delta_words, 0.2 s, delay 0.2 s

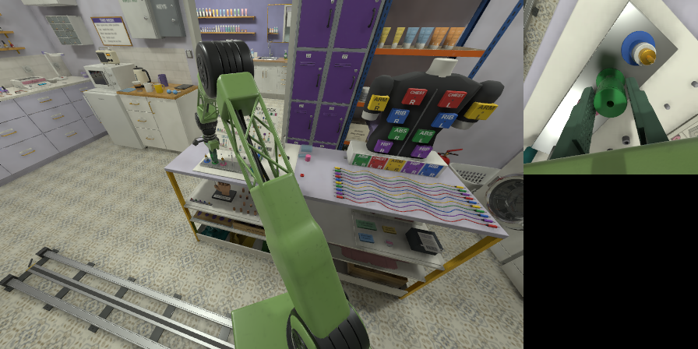R -281 595 854, 0 100 0, -59 0 81, 38. Base. Head -16 40. Camera 1495, 0 64 77, 100 0 0

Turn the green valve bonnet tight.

R right 0 ccw 7 close 9 B500500500 E500500
